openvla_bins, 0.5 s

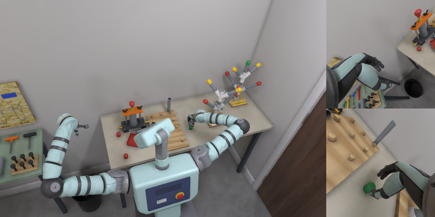R 205 111 1792, -2 70 72, -30 -69 66, 40, tips 12 13 105, 20 66 105, 6 66 105. L -469 121 1328, -4 70 72, 31 69 -65, 40, tips 12 -13 105, 20 -66 106, 5 -65 105. Base. Camera 1417, 3 -69 -72

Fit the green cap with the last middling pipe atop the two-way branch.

131 146 145 128 125 131 112 129 131 128 128 127 128 129 127 128 128 128 128 128 128 128 128 128 128 128 128 128 128 128 128 128 128 128 128
